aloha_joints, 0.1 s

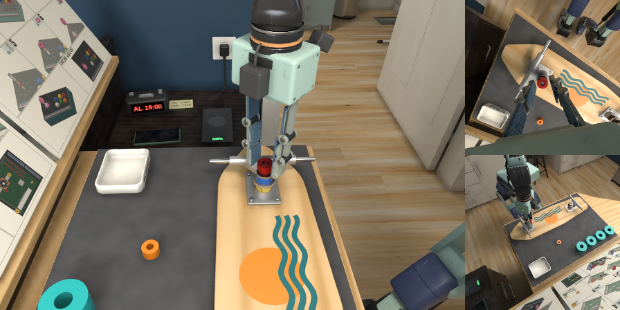R joints 34 18 3 105 -1 57 118, 415 -239 106, 0 0 -100, -51 86 0, 35. Torso joints 274. Base. Camera 603 149 466, -25 -73 -64, -95 32 0
[0.600, 0.306, 0.049, 1.841, -0.011, 0.996, 2.055, 0.25, 0.274, 0.000, 0.000, 0.000]

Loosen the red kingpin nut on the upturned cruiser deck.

[0.527, 0.303, -0.038, 1.844, 0.020, 0.993, 2.474, 0.26, 0.274, 0.000, 0.000, 0.000]
